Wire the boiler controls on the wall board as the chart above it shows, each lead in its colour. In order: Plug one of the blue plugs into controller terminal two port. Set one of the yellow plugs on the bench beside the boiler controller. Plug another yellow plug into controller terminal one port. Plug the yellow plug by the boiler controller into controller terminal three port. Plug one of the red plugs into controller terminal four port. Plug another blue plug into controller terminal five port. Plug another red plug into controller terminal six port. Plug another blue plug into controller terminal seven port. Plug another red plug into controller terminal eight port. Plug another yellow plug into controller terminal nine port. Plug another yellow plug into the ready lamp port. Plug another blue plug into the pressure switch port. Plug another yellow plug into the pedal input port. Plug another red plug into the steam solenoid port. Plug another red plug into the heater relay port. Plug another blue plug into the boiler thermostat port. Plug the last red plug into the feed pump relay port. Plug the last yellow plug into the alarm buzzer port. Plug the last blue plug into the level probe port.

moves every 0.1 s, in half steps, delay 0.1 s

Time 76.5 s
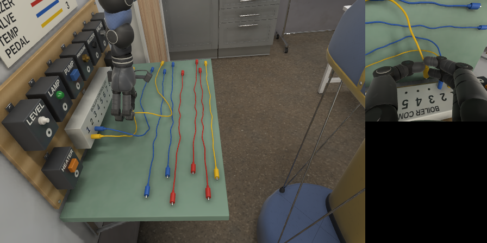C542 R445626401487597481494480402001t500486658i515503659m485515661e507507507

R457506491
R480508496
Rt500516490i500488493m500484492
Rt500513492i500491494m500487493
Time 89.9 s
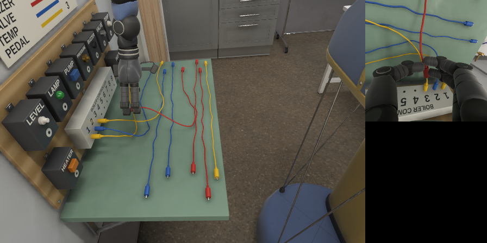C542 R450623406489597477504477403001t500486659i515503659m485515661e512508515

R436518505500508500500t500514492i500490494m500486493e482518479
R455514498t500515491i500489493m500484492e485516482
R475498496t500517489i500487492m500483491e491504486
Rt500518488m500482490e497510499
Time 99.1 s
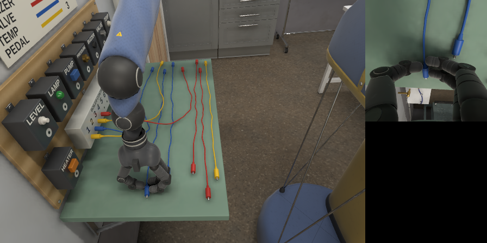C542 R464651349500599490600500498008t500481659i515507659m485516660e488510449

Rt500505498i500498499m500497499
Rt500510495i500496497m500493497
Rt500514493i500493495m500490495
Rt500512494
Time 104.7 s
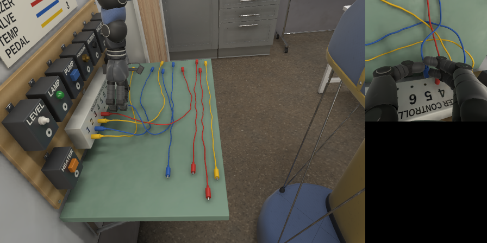C542 R437628417487596476496476403001t500486659i515503660m485516661e513512518

R488496496499518496500
R484498495497520497500
R480498496497516499500
R480496498
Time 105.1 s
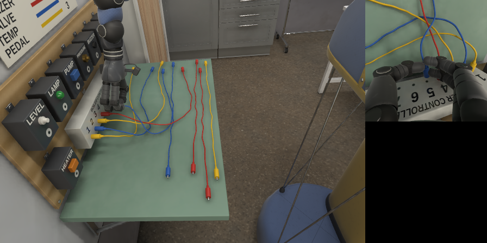C542 R433628417486596476483474405001t500486659i515503660m485516661e512512516

R480496498
R482496498
R482496498t500514492m500486493
R480496498t500516490i500488492m500485492
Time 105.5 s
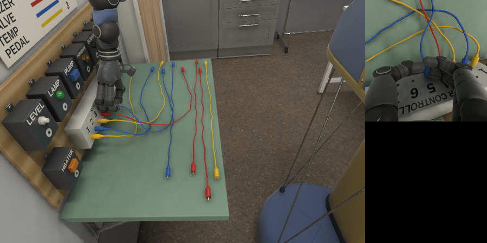C542 R430628417486596476481474405001t500486659i515503660m485516661e511513515

R480496498t500517489i500487492m500483491
Rt500518488i500486491
hold
hold
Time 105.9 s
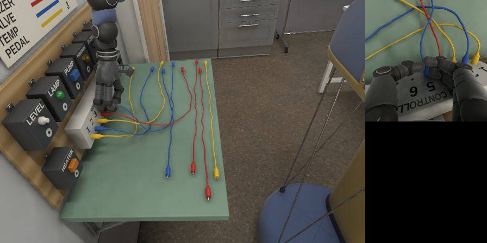C542 R429628417486596476482474405001t500486659i515503660m485515661e511513514

R496496499t500516490i500490493m500485492
R502496499t500507495i500501497m500493495
Rt500496500i500513500m500502498
R503498501t500491501i500513500m500505499
R503496501t500491502i500516501m500506500
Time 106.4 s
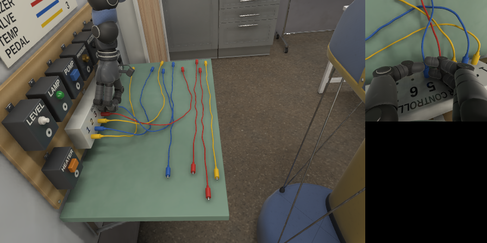C542 R429628417486596476481474405004t500485658i515507659m485516660e511513514

R505494503t500493500i500510501m500505500
R515488501t500498499i500505500m500504500
R530482502t500501499i500501500
R554468505m500499500
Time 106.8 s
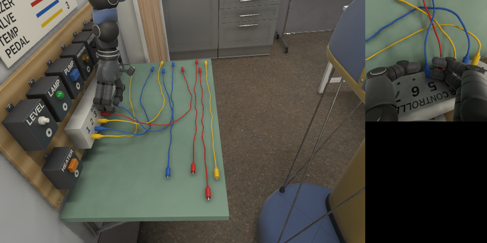C542 R430628418486596476482474405023t500476659i515522660m485522660e512513516

R573458503502498499500t500497500i500504500m500503500
R580464488502488499500t500496500e520476527
R578476467504476501500
R566490452505468503500
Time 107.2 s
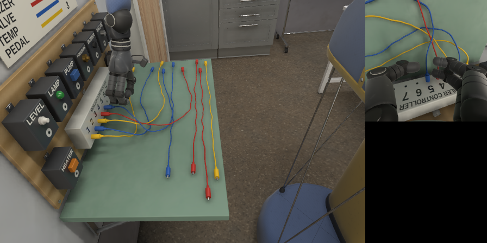C542 R443621418486596476485474405027t500475658i515524660m485524660e517509522

R555506445507464502500
R547510444507462502500
R546508442505462503500
R546508442505462503500e477496463
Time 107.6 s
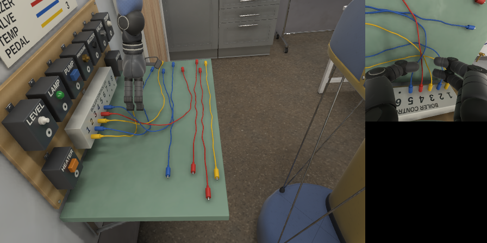C542 R455621408489597478510479403030t500473658i515525660m485526660e514507518

R548506444505462503500e474494460
R548508444505462503500e476496460
R544504443506464504500
R548512444505464503500
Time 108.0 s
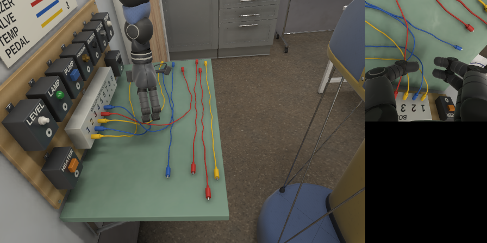C542 R465623396493597479537483409030t500473658i515525660m485526660e508505510

R545504440503462503500
R548510442505462503500
R548510444506462504500
R547508444506462504500
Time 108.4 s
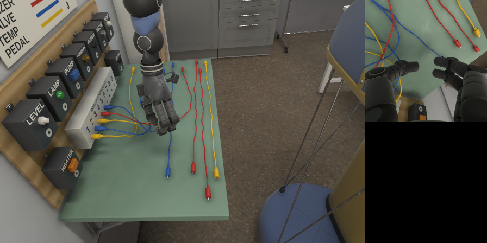C542 R475626384496598481561487422030t500473658i515525660m485526660e502506499

R546508442504462505500e475496445
R546508442503464503500e476496443
R546508442503464503500e478498440
R548510444506462504500
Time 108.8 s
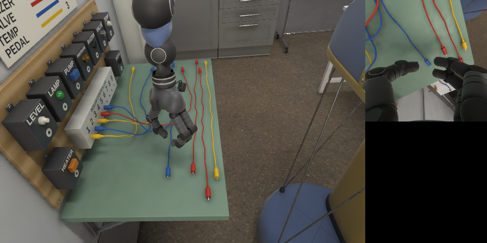C542 R484627372498599483581492441030t500473658i515525660m485526660e497504486

R548506442504462505500
R548508444503464503500
R547510444503464503500
R547510444504462505500
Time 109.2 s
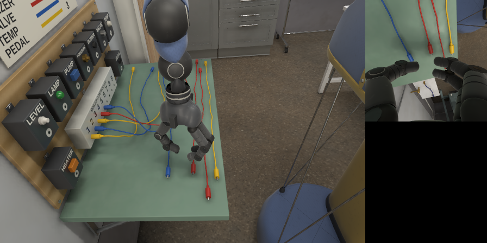C542 R494630360499599486594496465030t500473658i515525660m485526660e492504472

R548510442504462505500
R547516444503464503500e488504426
R542526450503468503500e490512432
R525536468503480501500e493520454
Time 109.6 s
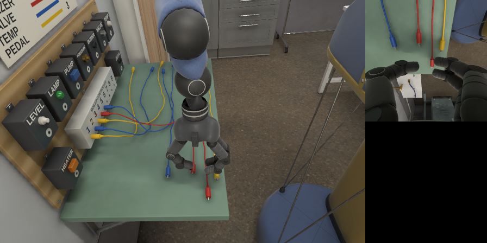C542 R504633349500599489600499492030t500473658i515525660m485526660e489504456

R511540488e497530478
R501526497
hold
hold
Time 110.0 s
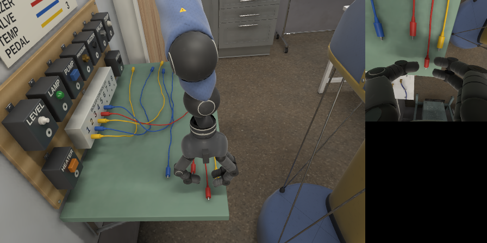C542 R507641345501599490600500501030t500473658i515525660m485526660e488509449

hold
hold
hold
hold
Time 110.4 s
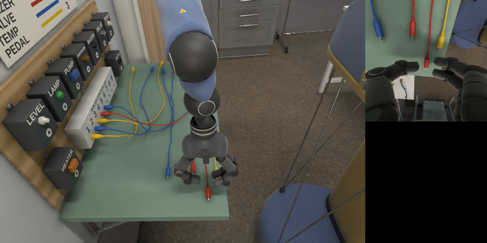C542 R507641345500599490600500501030t500473658i515525660m485526660e488509449

hold
R502498499
hold
R500498500
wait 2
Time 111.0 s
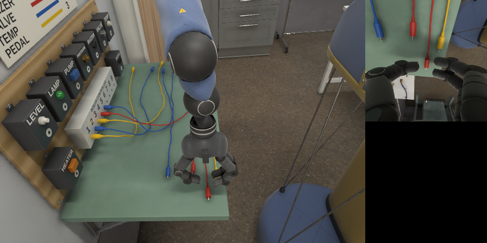C542 R506641345500599490600500501030t500473658i515525660m485526660e488509449

hold
R504512499501502496500t500502500
R504526499499504492500t500505499i500497499m500497499
R502536499499504492500t500504500i500497500m500497500
R501538497500504494500t500502499i500498499m500498499
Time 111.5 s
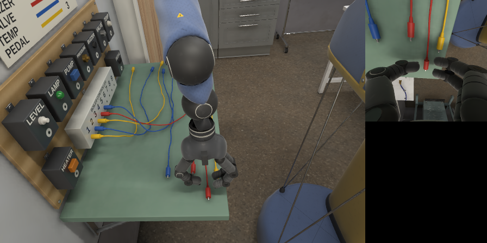C542 R507643345503599490600497500027t500475658i515525660m485525660e488512450

R503534497t500506497i500495498m500495498
R501524497t500499500i500499500m500499500
R502512499500500500500t500503499i500496499m500496499
Rt500498502i500500501m500500501
